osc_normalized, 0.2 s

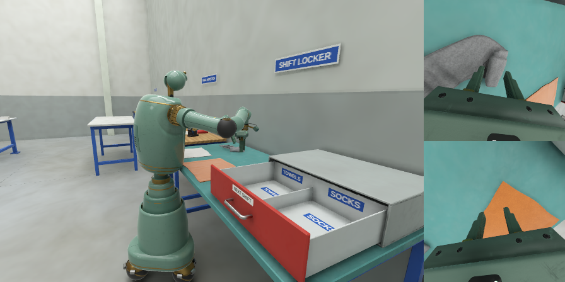R 430 -334 963, 0 0 -100, -73 -69 0, 40. L 658 129 897, 13 -51 -85, -37 -82 43, 44. Base. Camera -241 -1340 1265, 41 89 -21, 91 -42 1

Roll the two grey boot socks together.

[0.000, 0.000, 0.000, 0.000, 0.000, 0.000, 0.26, -0.029, -0.055, 0.032, 0.383, -0.060, -0.087, 0.20, 0.000, 0.000, 0.000]
